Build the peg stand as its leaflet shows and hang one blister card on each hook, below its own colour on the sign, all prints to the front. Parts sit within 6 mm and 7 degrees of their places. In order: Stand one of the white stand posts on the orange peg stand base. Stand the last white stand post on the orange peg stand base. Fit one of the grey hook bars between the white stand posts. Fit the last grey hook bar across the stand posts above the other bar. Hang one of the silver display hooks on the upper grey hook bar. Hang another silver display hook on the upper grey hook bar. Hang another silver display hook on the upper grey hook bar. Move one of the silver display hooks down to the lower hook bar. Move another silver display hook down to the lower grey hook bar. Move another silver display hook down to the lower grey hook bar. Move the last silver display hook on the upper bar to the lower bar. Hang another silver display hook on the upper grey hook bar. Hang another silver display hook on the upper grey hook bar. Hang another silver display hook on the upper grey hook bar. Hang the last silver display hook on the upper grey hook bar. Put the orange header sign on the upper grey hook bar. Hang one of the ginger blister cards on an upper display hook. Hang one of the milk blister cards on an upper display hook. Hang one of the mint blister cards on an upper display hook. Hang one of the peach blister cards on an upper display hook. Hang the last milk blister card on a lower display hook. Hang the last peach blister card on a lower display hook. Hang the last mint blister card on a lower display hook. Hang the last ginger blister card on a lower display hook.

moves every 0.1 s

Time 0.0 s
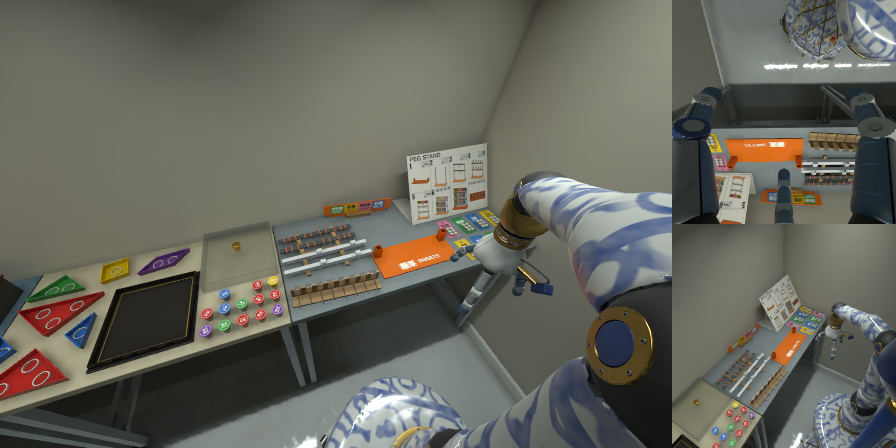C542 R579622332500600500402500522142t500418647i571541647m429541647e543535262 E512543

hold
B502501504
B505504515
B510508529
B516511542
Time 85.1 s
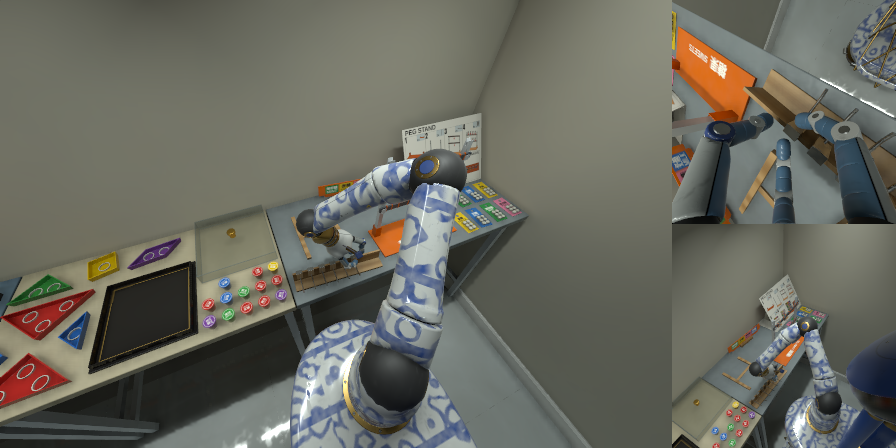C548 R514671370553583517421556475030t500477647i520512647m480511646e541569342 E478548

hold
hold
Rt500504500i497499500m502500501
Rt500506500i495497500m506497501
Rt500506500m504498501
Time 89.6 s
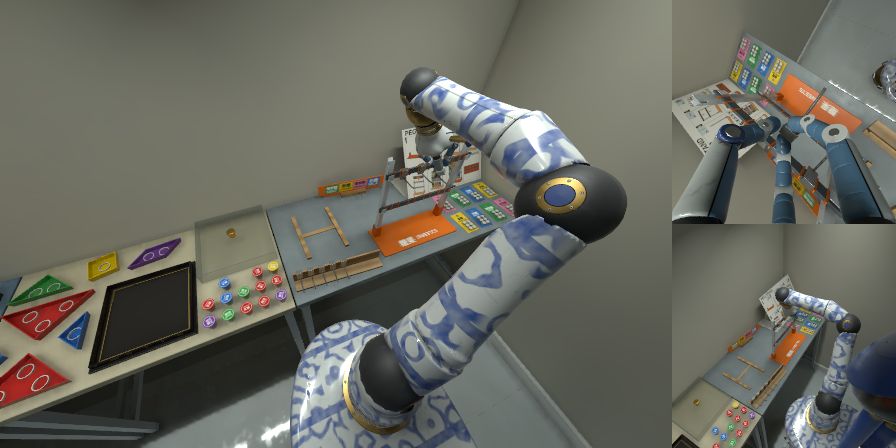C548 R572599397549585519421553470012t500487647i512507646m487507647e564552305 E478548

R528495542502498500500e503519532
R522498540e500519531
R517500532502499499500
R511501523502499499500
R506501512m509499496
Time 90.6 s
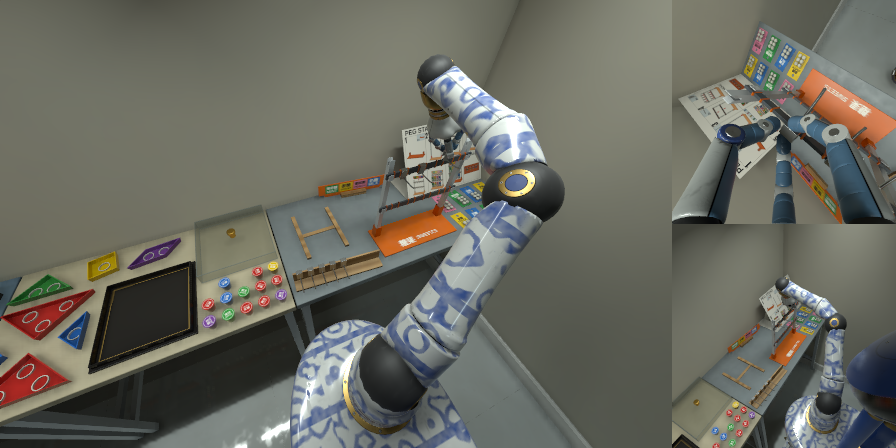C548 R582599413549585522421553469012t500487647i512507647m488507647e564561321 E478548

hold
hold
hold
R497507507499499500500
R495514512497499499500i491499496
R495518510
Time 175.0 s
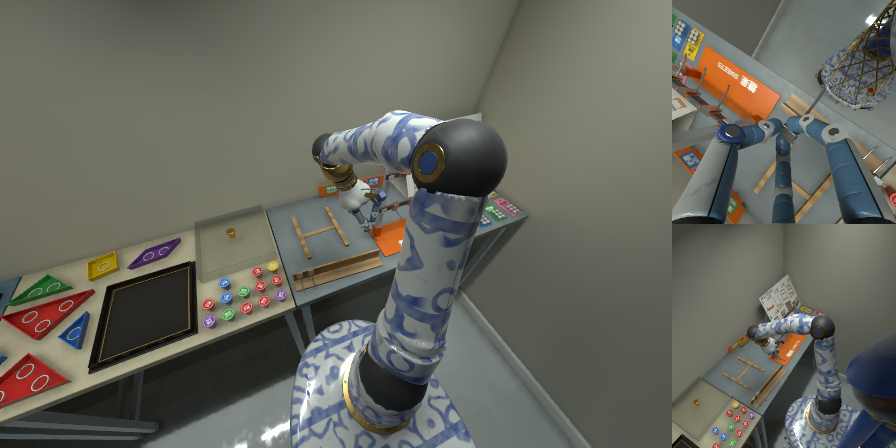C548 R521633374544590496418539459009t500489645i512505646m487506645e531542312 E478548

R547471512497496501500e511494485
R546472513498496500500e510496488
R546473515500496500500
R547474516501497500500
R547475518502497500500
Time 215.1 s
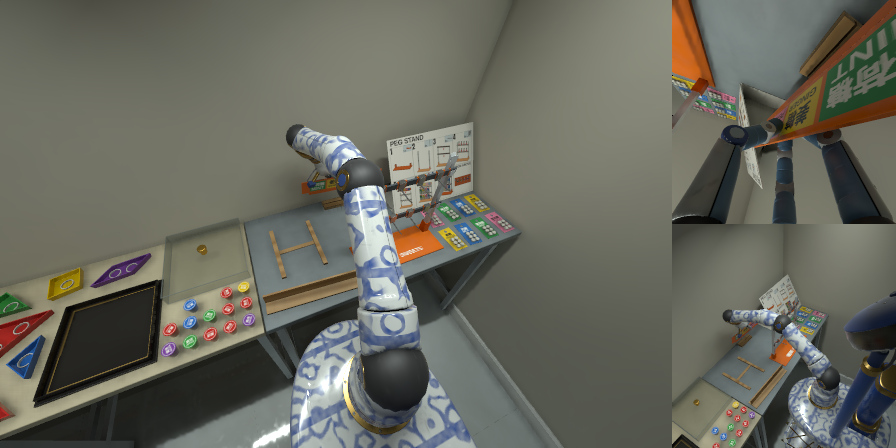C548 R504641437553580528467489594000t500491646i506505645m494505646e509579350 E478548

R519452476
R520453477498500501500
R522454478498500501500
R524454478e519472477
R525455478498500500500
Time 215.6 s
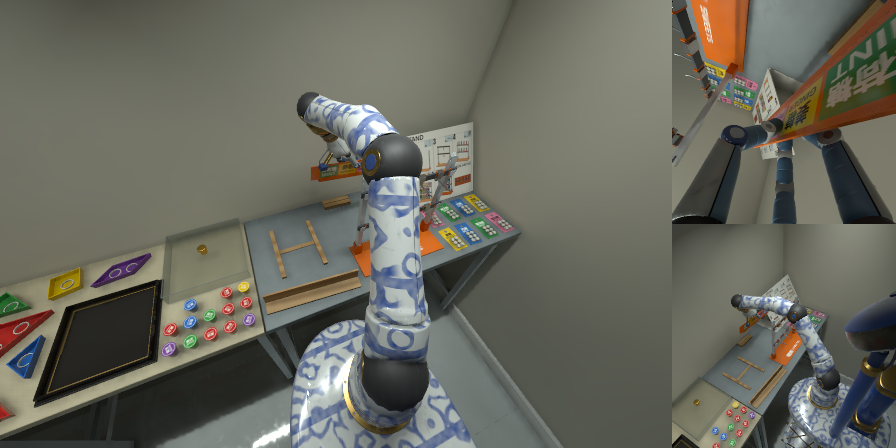C548 R516617425551582527467490594000t500491646i506505645m494505646e519559337 E478548

R526456477
R527457477499499499500
R529458477500498498500
R531460477500499498500
R532462476500499498500
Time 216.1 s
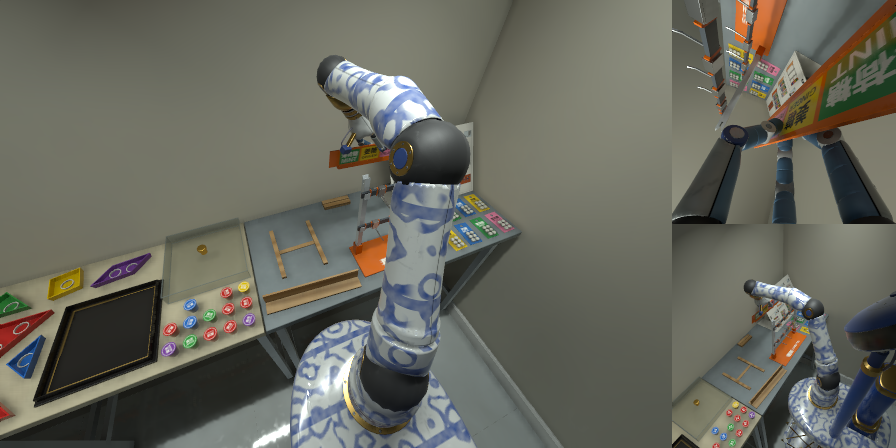C548 R531595413552581528464491593000t500491646i506505645m494505646e526546320 E478548

R533466474500499497500
R535469473500499497500
R534476473500499497500
R532484473499500497500
R526493477
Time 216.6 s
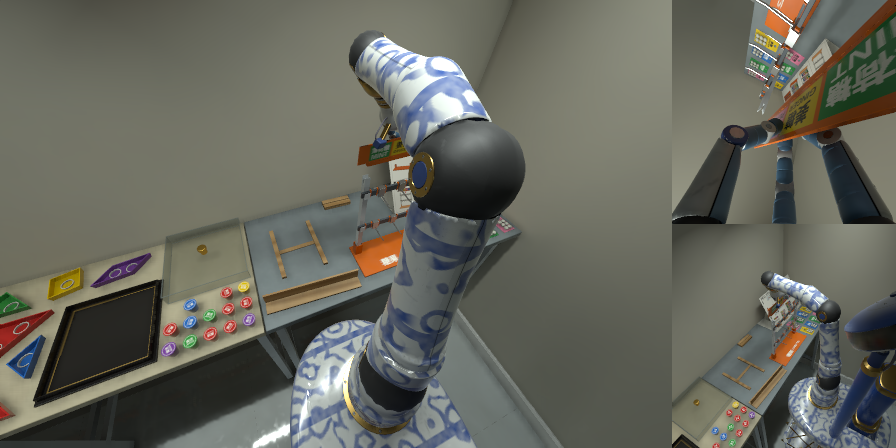C548 R549582399556578529462493592000t500491646i506505645m494505646e527537301 E478548

R518499483499501499500
R509500491
hold
hold
hold
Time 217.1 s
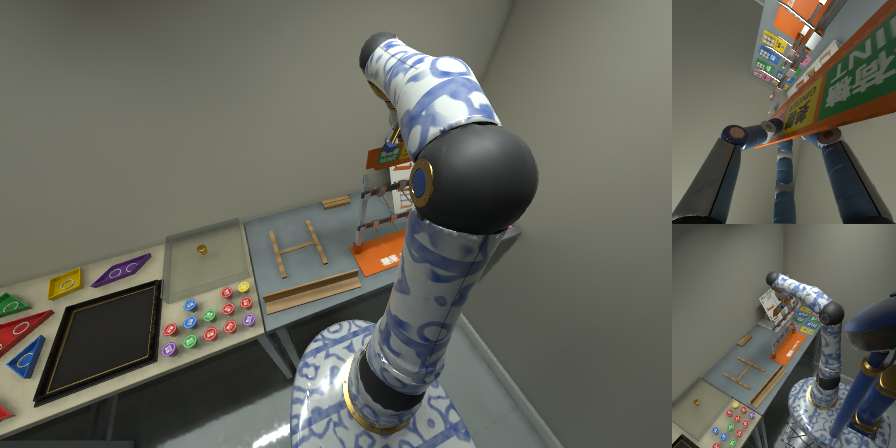C548 R552582396556578528462493592000t500491646i506505645m494505646e525536296 E478548

hold
R500500500
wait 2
R498502502498501499500
R496505504496501498500
R496507505496500498500
R496507504496500499500e507504512
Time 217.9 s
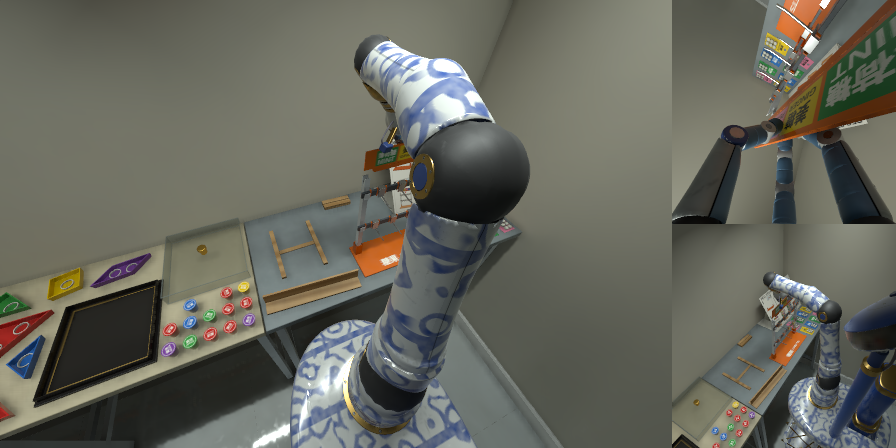C548 R551584397558578525463498593000t500491646i506505645m494505646e527537300 E478548

R497508502
R499510502
R500510500
R500509500
R500509500
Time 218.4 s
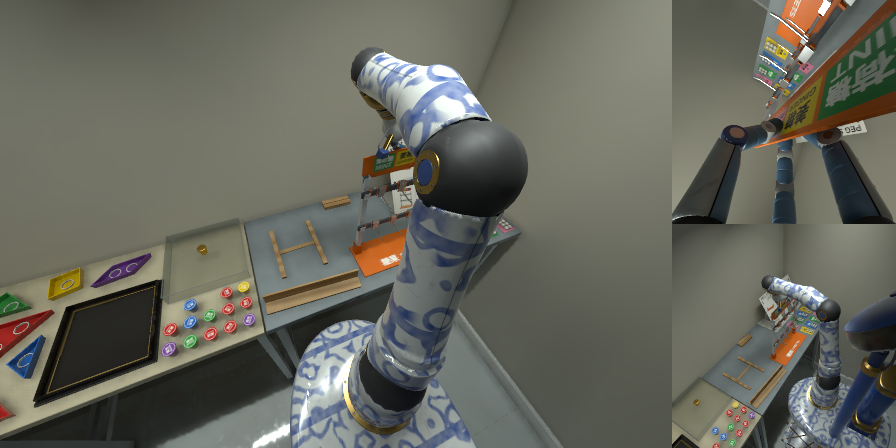C548 R551589398558578523463500593000t500491646i506505645m494505646e528538302 E478548

R500510500
R500510500
R500510500
R500510500
R500509500
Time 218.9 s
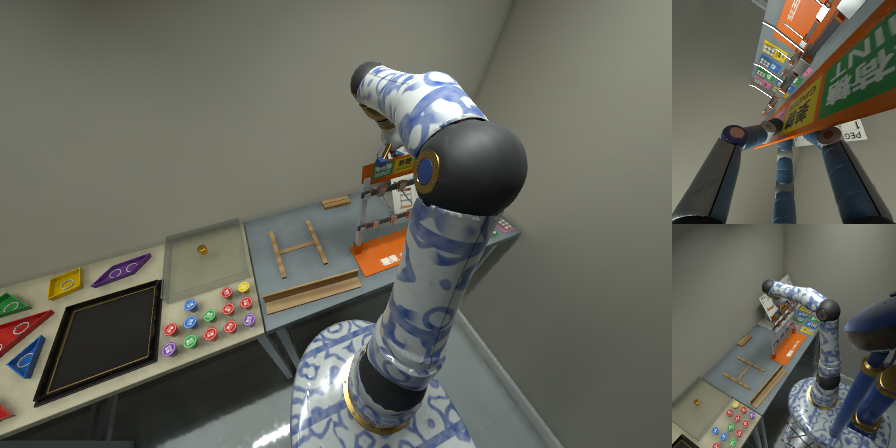C548 R551594398558578523463500593000t500491646i506505645m494505646e528538303 E478548

R500506500
hold
hold
Rm512492492
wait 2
Rt500506497i495496496m506496496
Rt500501500i499500500m501500500
Rt500499500i501500500m499500500
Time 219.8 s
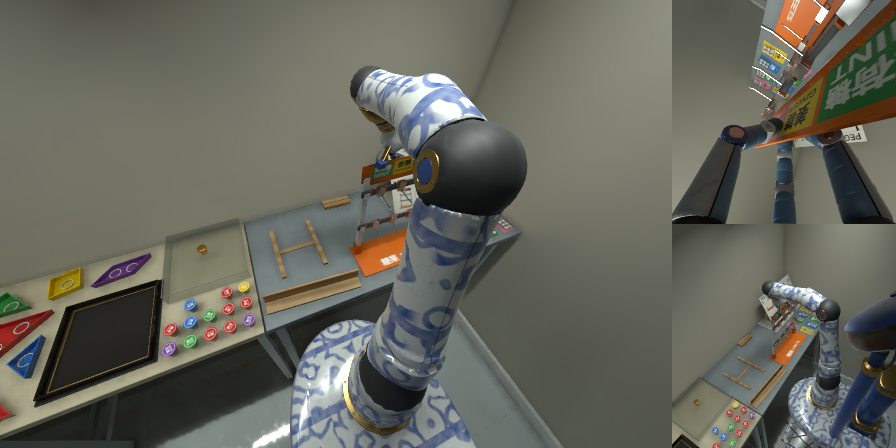C548 R550596398558578523463500593002t500490647i506506646m493505646e528538303 E478548

Rt500498500i502500500m499500500
Rt500498499i502501499m498501499
Rt500498500i502501500
R500500500t500491500i508504501m490505500
Rt500491500i509504501m490505501
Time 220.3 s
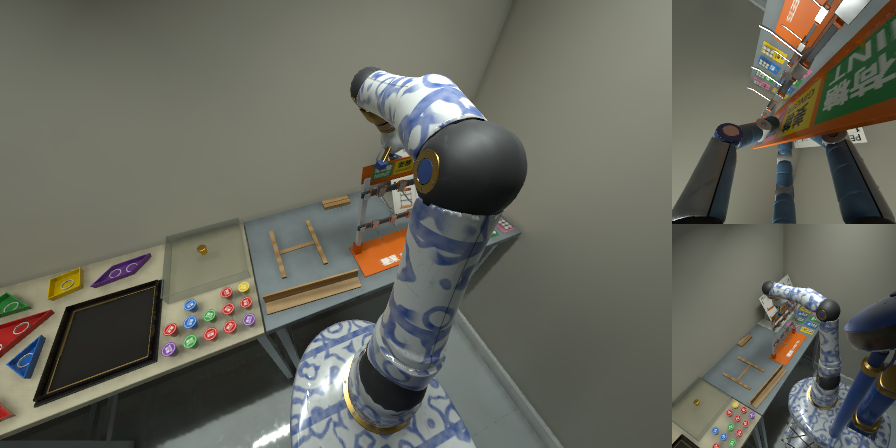C548 R550596398558578523463500593014t500483647i511508646m488508646e528538303 E478548

Rt500494500
Rt500498500i505502501
hold
Rm499500500
R500494500i501500500
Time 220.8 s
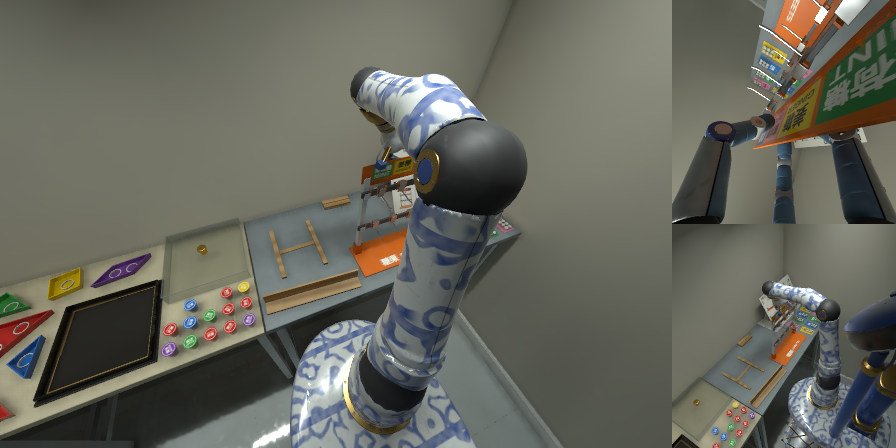C548 R550596398558578523463500593026t500479647i518510647m482511646e528538303 E478548

R500484500
R500476499
R500473499
R500476500
R500480500
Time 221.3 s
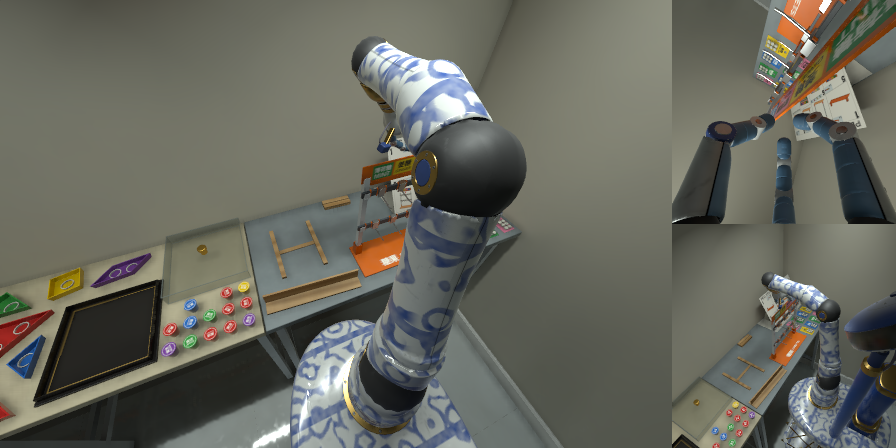C548 R550584398558578523463500593026t500479647i518510647m482511646e528537302 E478548

R501486500
hold
hold
hold
hold
B500499500
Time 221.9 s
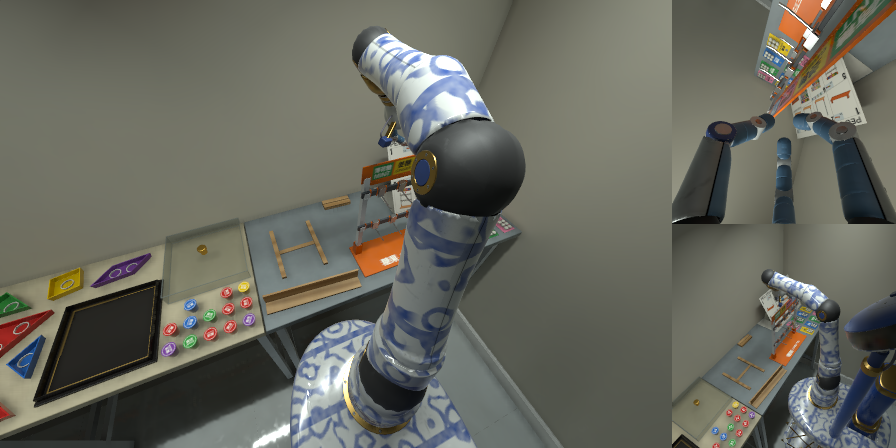C548 R551581397558578523463500593026t500479647i518510647m482511646e528538302 E478548

B498496500
B495492500
B493488500
B491485500
B489481500
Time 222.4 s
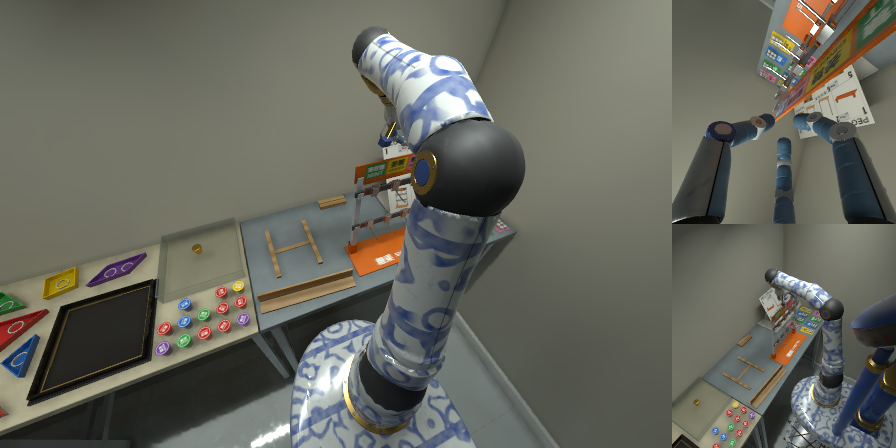C548 R551581397558578523463500593026t500479647i518510647m482511646e528538302 E478548

B486477500
B484474501
B482471501
B480468500
B479465500
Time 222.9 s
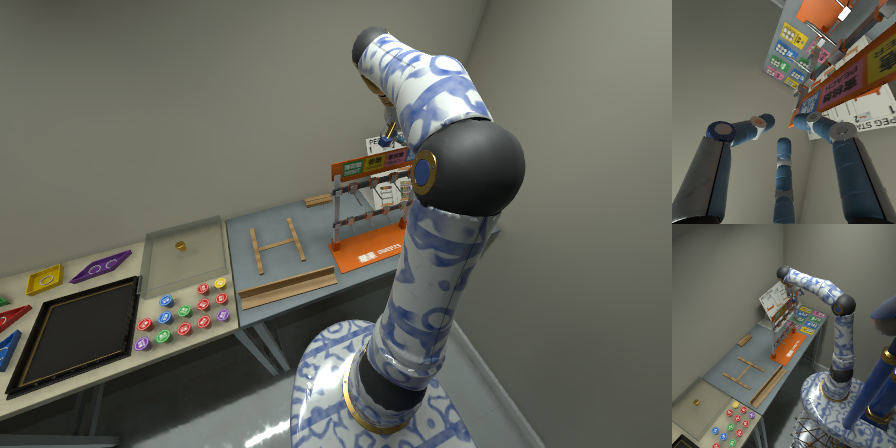C548 R551581397558578523463500593026t500479647i518510647m482511646e528538302 E478548

B478462500
B476461501
B475459501
B474458500
B474456500
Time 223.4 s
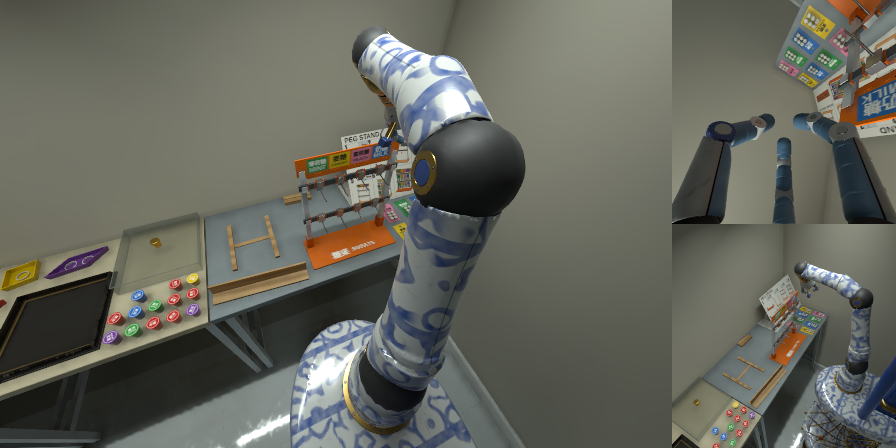C548 R551581397558578523463500593026t500479647i518510647m482511646e528538302 E478548

B474456501
B473456501
B473456500
B474456500
B474457501
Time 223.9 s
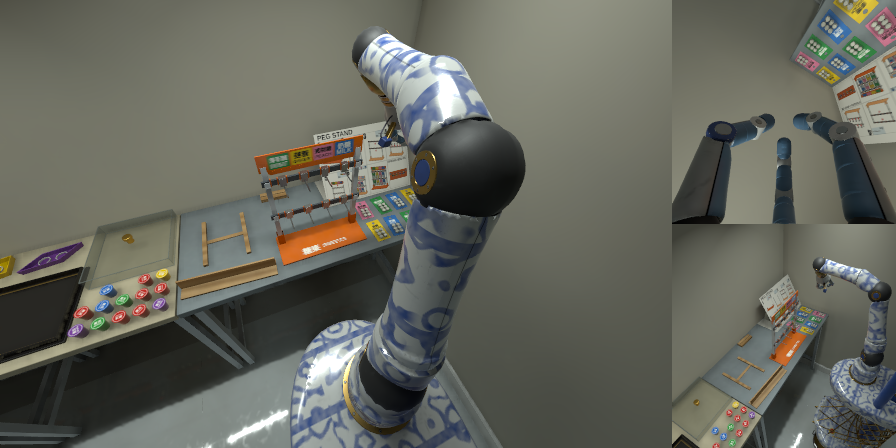C548 R551581398558578523463500593026t500479647i518510647m482511646e528538302 E478548

B475459501
R499499499 B476460500
B477462500
B478464500
B480467500
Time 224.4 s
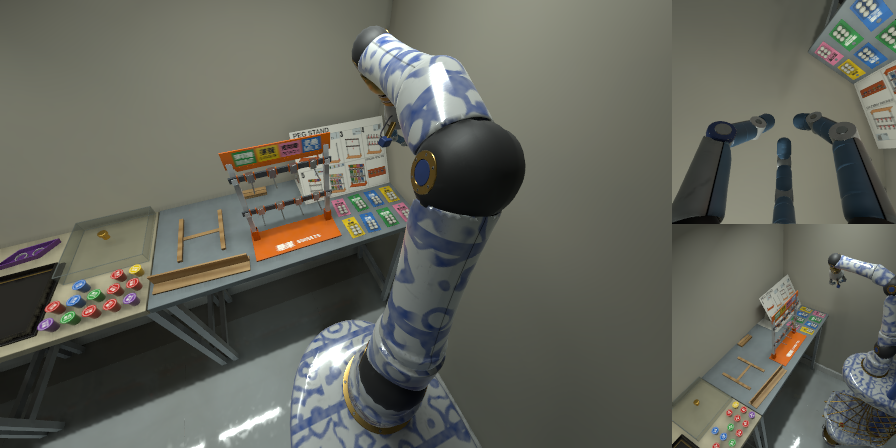C548 R551581397558578523463500593026t500479647i518510647m482511646e529538302 E478548

B482470501
B484473501
B485476500
B487480500
B490484500
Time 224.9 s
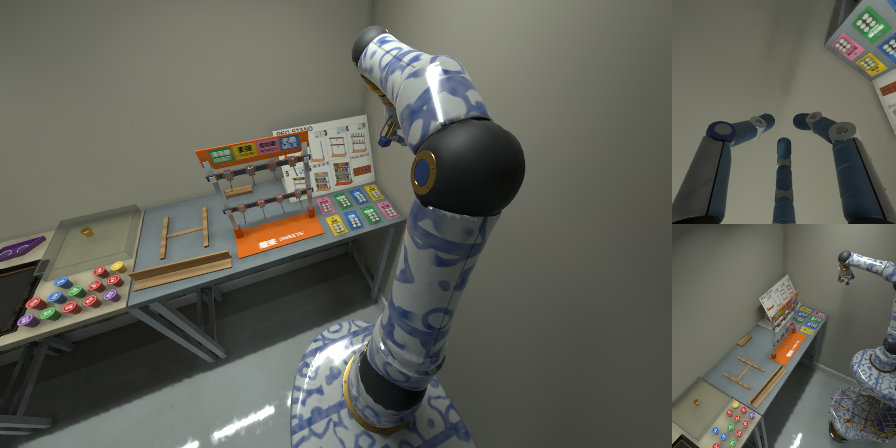C548 R551581397558578523463500593026t500479647i518510647m482511646e527538302 E478548

B493487500
B495491500
B497495500
hold
hold
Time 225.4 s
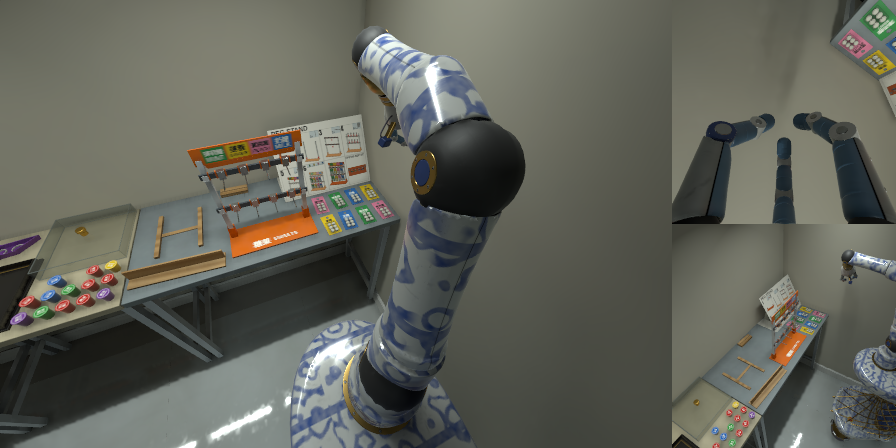C548 R551581397558578523463500593026t500479647i518510647m482511646e527538302 E478548

hold
hold
R494510502502505501500t500497500i503502500m498501500
R487520504504511503500t500491500i507504500m493504500
R483527506505514504500t500486500i512507500m488507500
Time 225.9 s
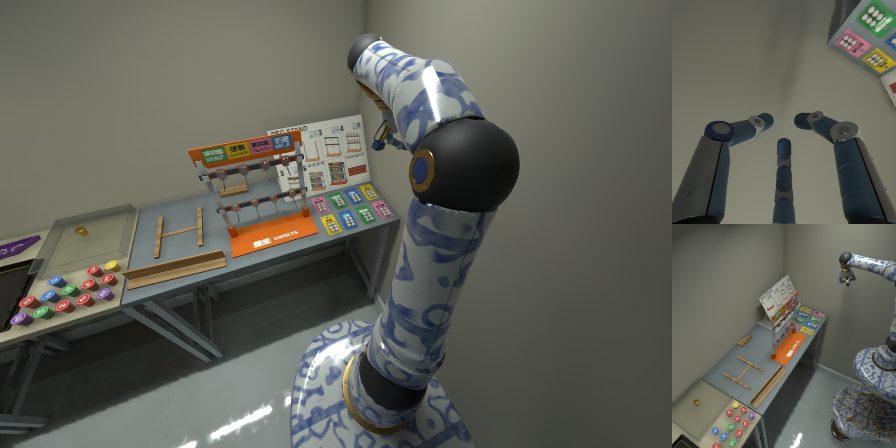C548 R548585398558579521470497595032t500476647i521512647m480512646e528538305 E478548

R482531506506516505500t500487500i512507500m488507500
R480533506506517506500
R480534507506517506500t500496500
R481534507506517506500m498501500
R481533506506517506500
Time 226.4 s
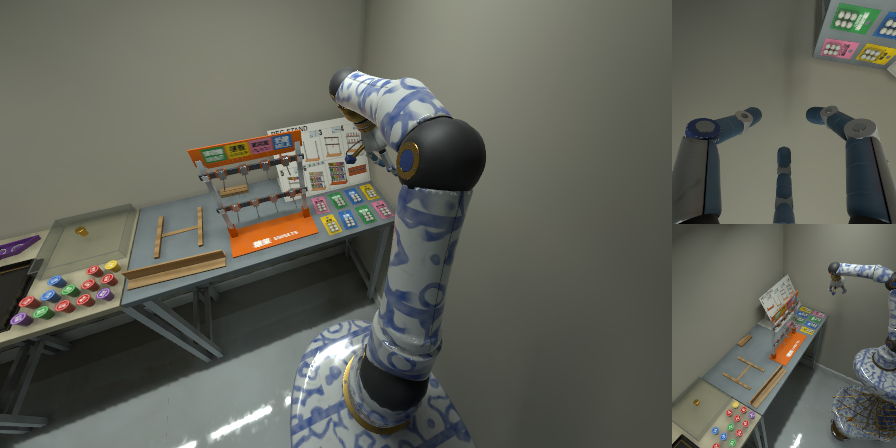C548 R537603401556582511502485599059t500463647i532519647m468519647e527543316 E478548

R481533506506517506500
R482533506506517506500
R482533506506517506500
R482533506505517507500e500514519
R482533506505517507500e501514519
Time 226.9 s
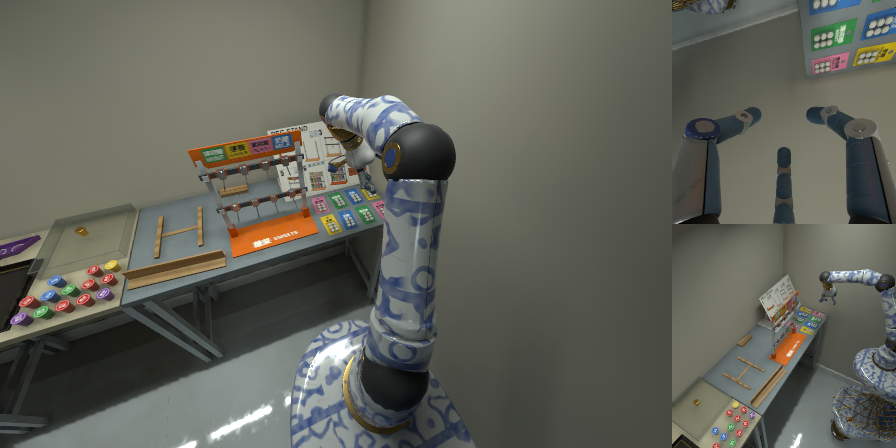C548 R527621404549587503535477591059t500462647i533519647m468519647e525550327 E478548

R483533506506517507500e499513517
R483532505506517506500
R483531505505516507500
R483530506505516507500
R484530506505517507500
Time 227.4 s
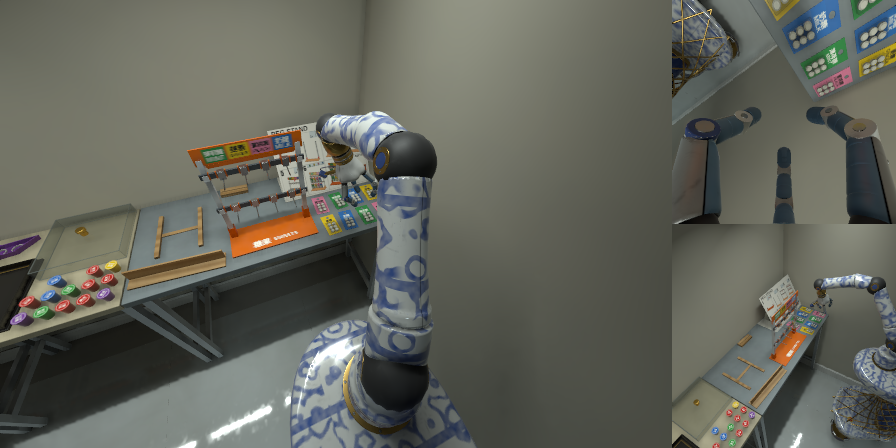C548 R518639407539592498565475572059t500462647i533519647m468519647e523558336 E478548

R484529505505517507500
R485528505505517507500
R486527505505517507500
R485527505505517508500
R485526505505516508500e503512509
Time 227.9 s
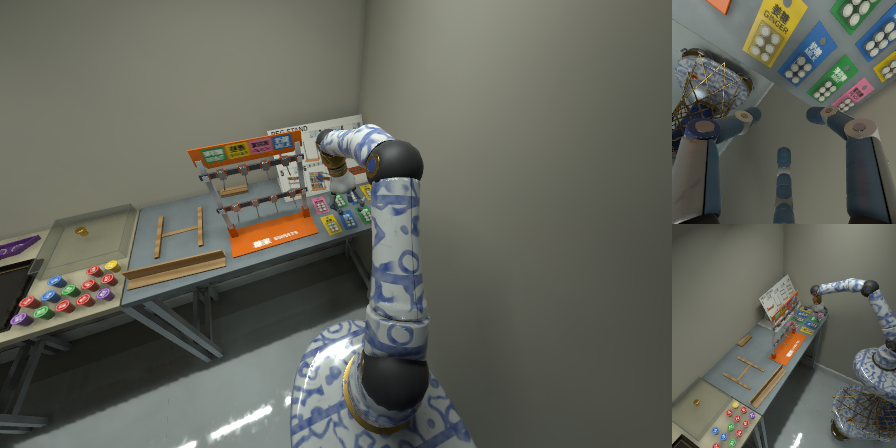C548 R510653409527596495585478548059t500462647i533519647m468519647e522565342 E478548

R486525505505516507500e504511508
R487524505504517507500
R486523505504517508500
R487522505504517508500
R487521504504517508500
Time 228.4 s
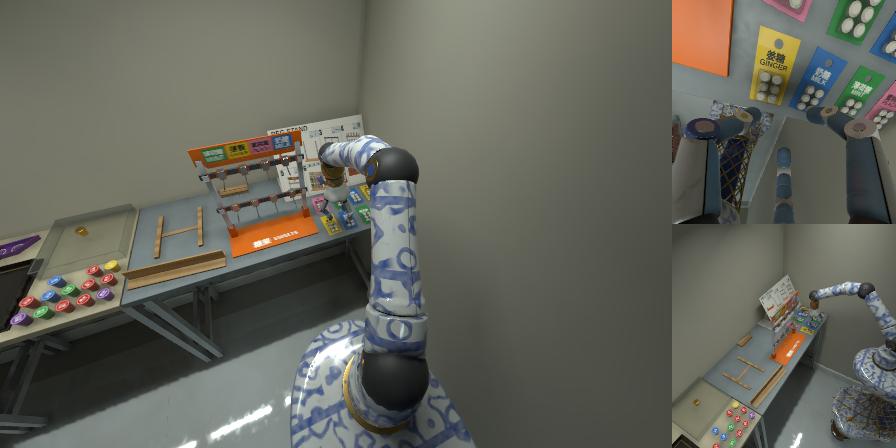C548 R501668412512599496598489514059t500462647i533519647m468519647e523570346 E478548

R488518504504516507500
R490516504503514507500
R492512503502511506500
R495508502502507504500
R497504501501503502500
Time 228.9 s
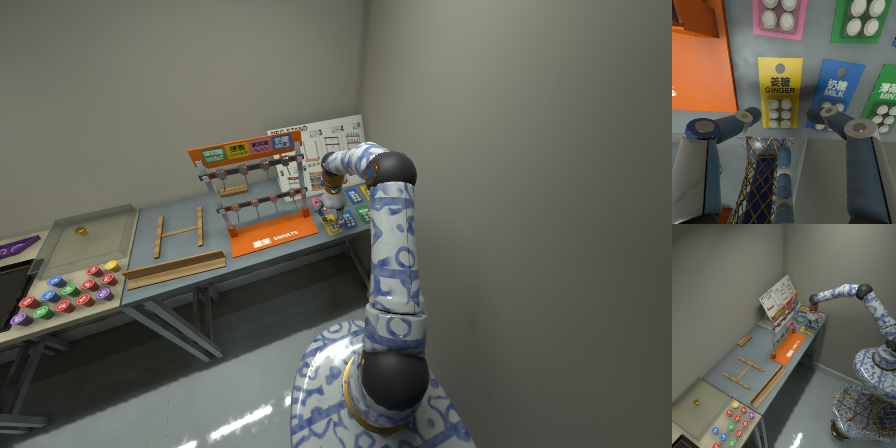C548 R496675414500600500600499490059t500462647i533519647m468519647e523573348 E478548

hold
hold
hold
hold
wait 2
R500508495500501500500
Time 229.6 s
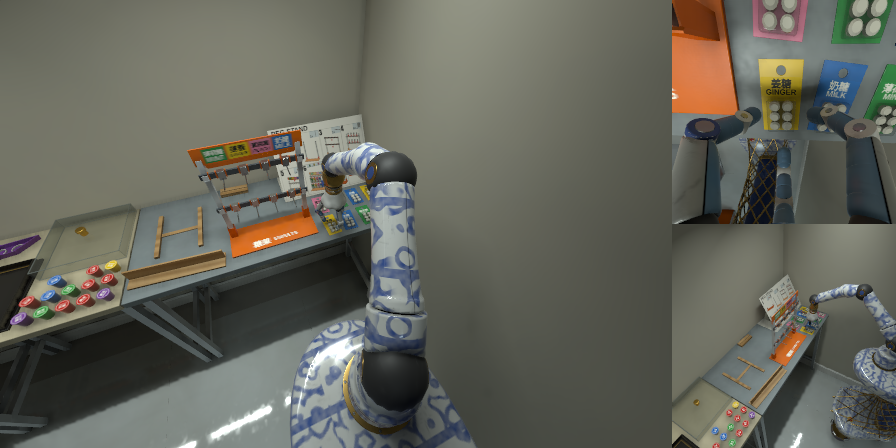C548 R496676414500600500599500489059t500462647i533519647m468519647e523573348 E478548

R500516492
R500519493500501500500
R500516497
R500509499
hold
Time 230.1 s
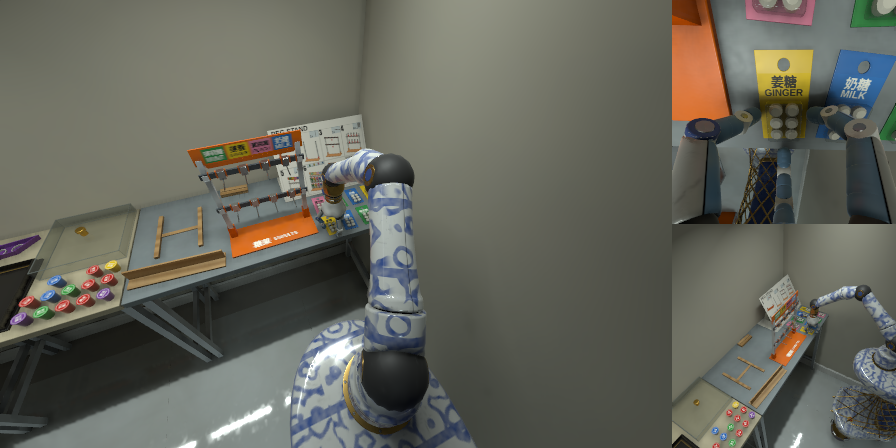C548 R495684412500600500599500488059t500462647i533519647m468519647e523575349 E478548

hold
Rt500503500i497499500m502499500
Rt500508500i493496500m507496500
Rt500504500i498499500m502499500
Rt500504499i494496499m506496499
Rt500502500i498499500m502499500
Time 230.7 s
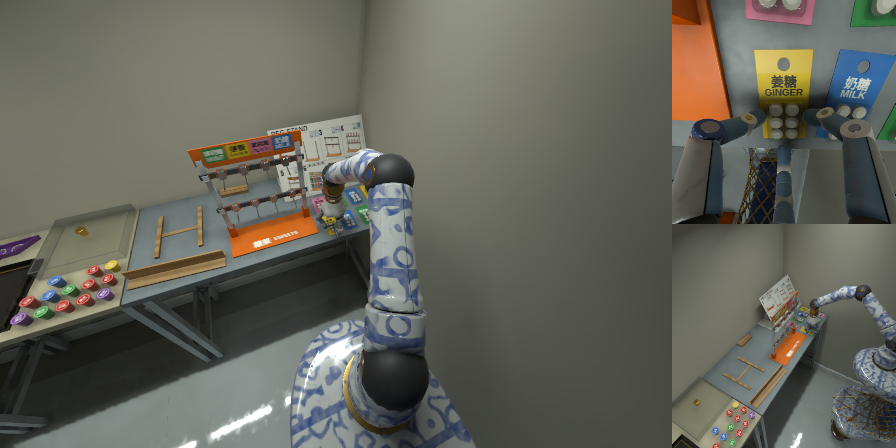C548 R495684412500600500599500488047t500468646i527516646m473516646e523575349 E478548

Rt500505500i496497500m504498500
Rt500499500i501500500m503498500
Rm504498500
Rt500504499i494496498m504498499
Rt500510497i488493496m508495496
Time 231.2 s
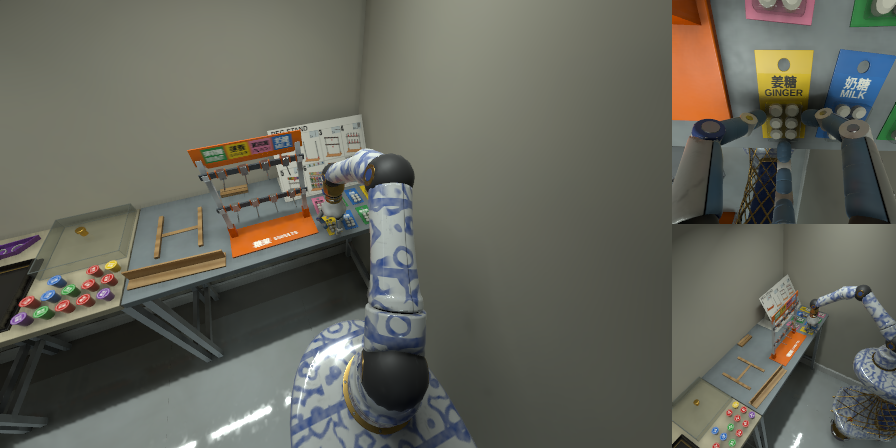C548 R495684412500600500599500488042t500469646i526515646m478513646e523575349 E478548

Rt500513496i485491494m511493495
hold
Rm509495496
hold
Ri488490495
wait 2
R500489499501500500500
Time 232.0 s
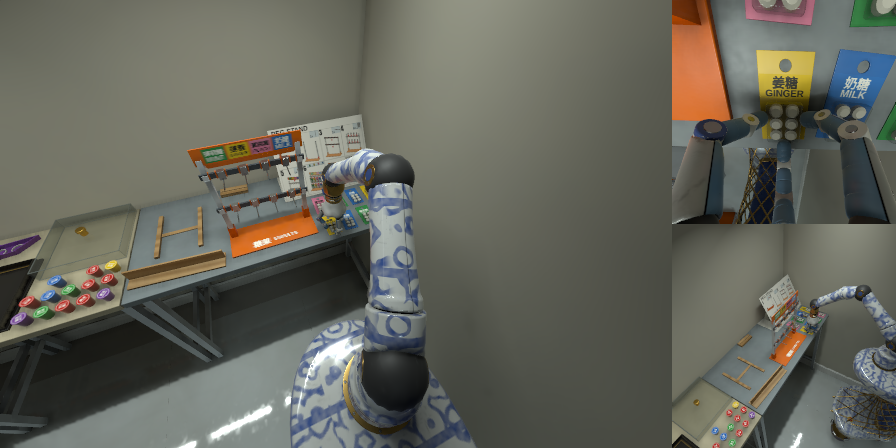C548 R495683412500600500599500488039t500471646i524515646m479512645e523575349 E478548

R501479499502499501500e508487492
R501474498505497505500
R501475496509495509500
R498477493512494511500
R496479491513495512500
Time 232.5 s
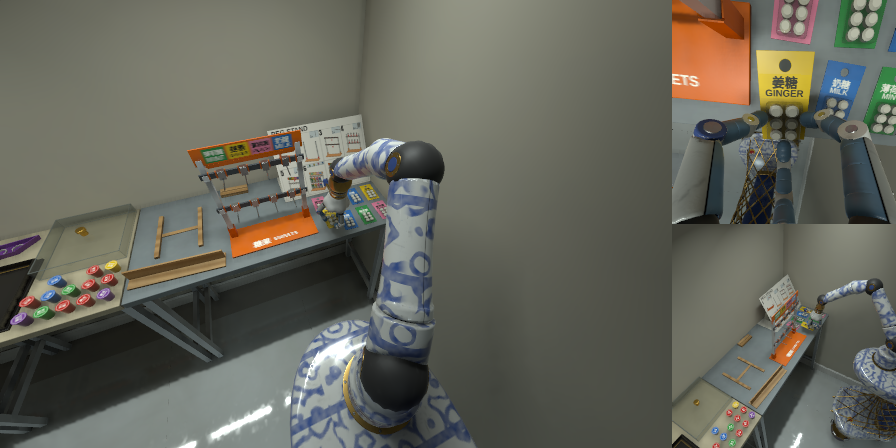C548 R495670410486598515599514496039t500471646i524515646m479512645e530564341 E478548

R493482489514498512500i489489495m509496497
R491483487514499511500
R487484485515500510500
R485486484515502510500
R482486482515503509500i488489495m504498499
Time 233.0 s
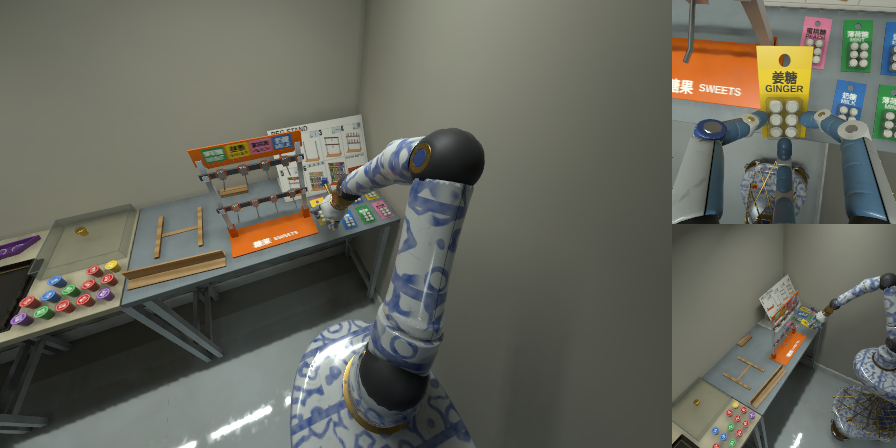C548 R488661404469586541594533502036t500471646i524515646m483510644e535552327 E478548

R481486482516504508500
R478486481516504508500t500511496i489488494m502499499
R476485481516504507500
R474484482517504506500i490487494
R471483482517505506500
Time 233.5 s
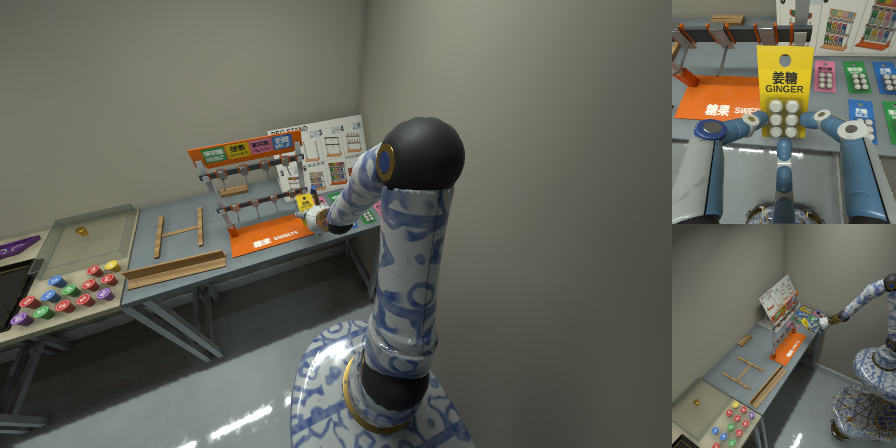C548 R475652394464565567590543507036t500471646i524515646m483511644e521542315 E478548

R470481483517505505500
R469480484518505505500i491486495
R466477485518504504500
R465474486517503503500m501500500
R465472489516502503500
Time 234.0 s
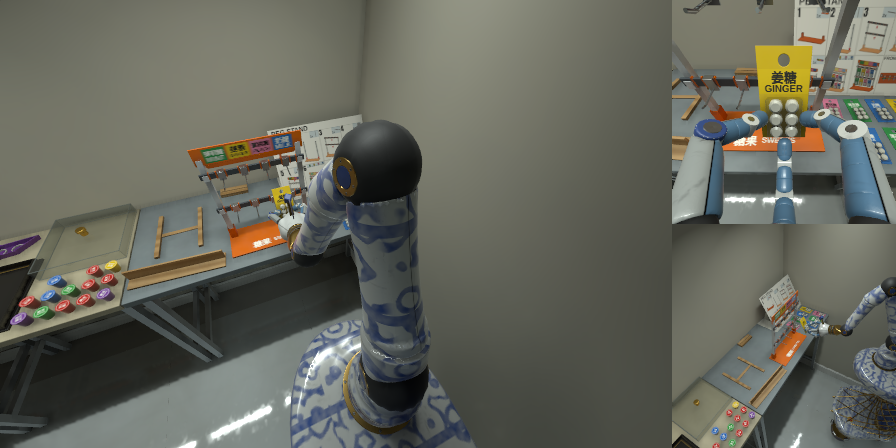C548 R460641387466541585588546513036t500471646i525515646m483511644e508541310 E478548

R468473493514501503500
R475478497511500502500
R482484499508499502500
R490491500
Ri490485494m500499500
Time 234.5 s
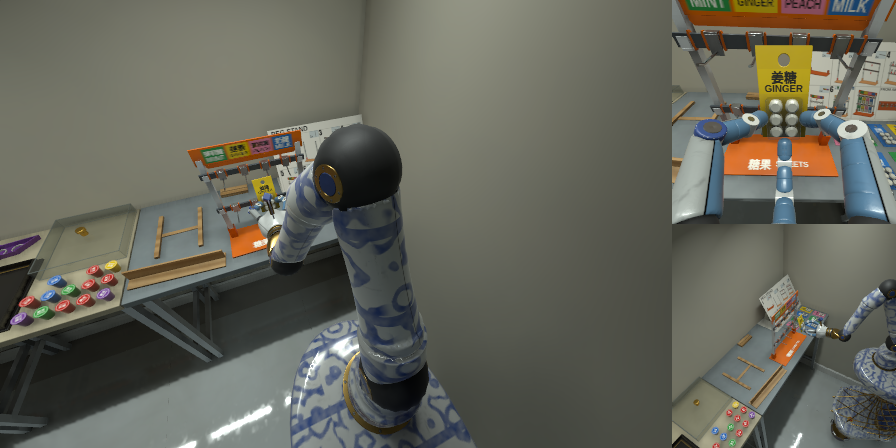C548 R448630386465524591586546521036t500471646i525515646m483511644e503542309 E478548

hold
hold
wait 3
R489504499501500501500i490486494m500501500
R478507498502501502500
R473509499503501502500
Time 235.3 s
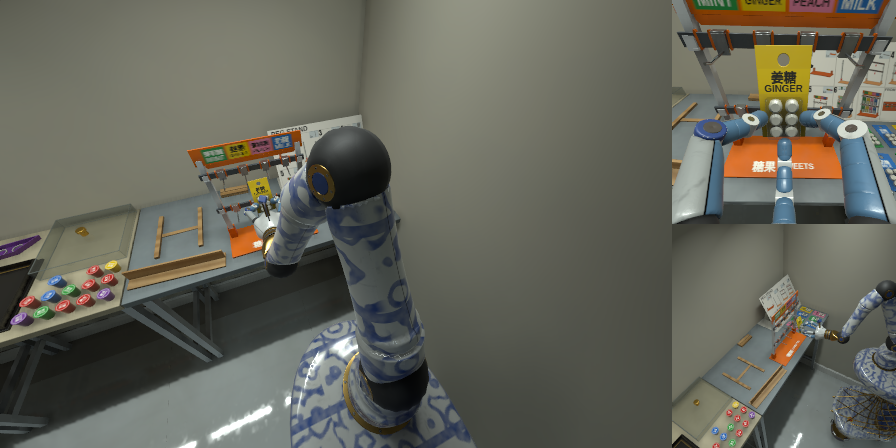C548 R443632385465523591586547521037t500471646i525515646m482511644e499544313 E478548

R475509500502501502500i489488495m505496497
R482506506501500502500
R489504512501500501500i490487494m502498499
R494503514503500501500
R495504514504500502500
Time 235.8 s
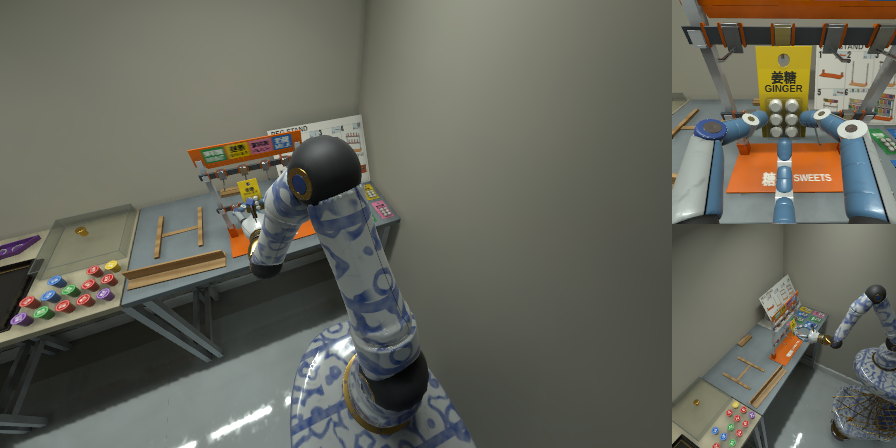C548 R435635390466518592585548522036t500471646i525515646m483510644e493551320 E478548

R495504513504499502500
R496503512505499502500
R497502510506500502500
R496502509506500502500
R496502510506500502500
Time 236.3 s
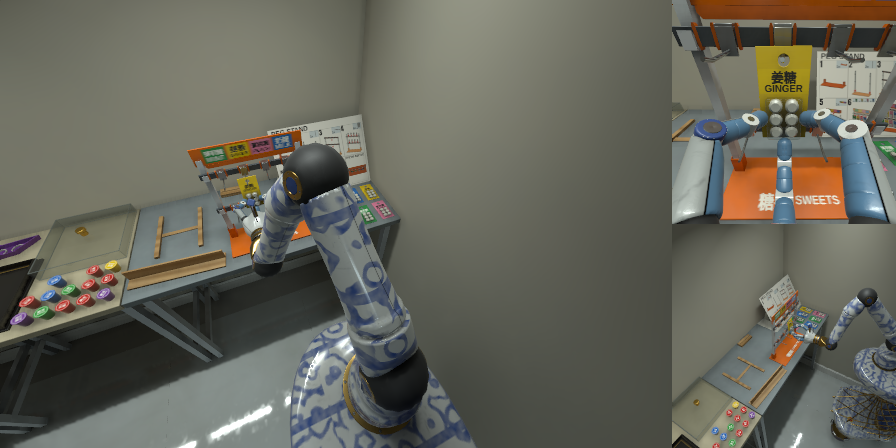C548 R432636396465508593583549527036t500471646i525515646m483511644e489557326 E478548

R497502510506500502500
R497502509505500502500
R496502508505499502500
R498501505
R500500502501500501500
